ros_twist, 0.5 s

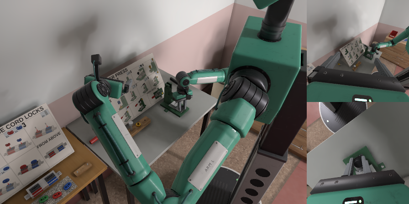R 382 -175 38, -9 7 -99, 65 76 0, 24. L 500 330 570, 26 -88 -39, -97 -24 -10, 110. Base. Camera 96 883 1081, 30 -67 -68, -91 -42 1

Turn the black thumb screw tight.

right_twist: {linear: {x: 0.006, y: 0.004, z: 0.000}, angular: {x: -0.01, y: 0.01, z: -1.97}}
right_gripper: {position: 0.015}
left_twist: {linear: {x: 0.000, y: 0.001, z: 0.000}, angular: {x: 0.00, y: 0.00, z: 0.00}}
left_gripper: {position: 0.110}
cmd_vel: {linear: {x: 0.000, y: 0.000}, angular: {z: 0.000}}
